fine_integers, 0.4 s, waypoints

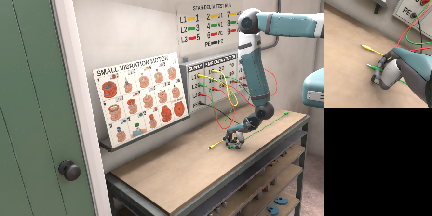R 449 102 869, 4 26 -97, 99 -14 0, 0, tips 19 35 105, 20 56 106, 7 43 69. Camera -183 1025 1472, 72 -61 -33, -66 -74 -9
44931,10239,86935,-22324,-19419,-2974,0,1856,3508,10506,1962,5583,10647,655,4333,6918

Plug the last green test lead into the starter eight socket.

44953,10278,86730,-22248,-19439,-2872,85,1953,4696,9993,2101,4484,10158,656,4336,6434
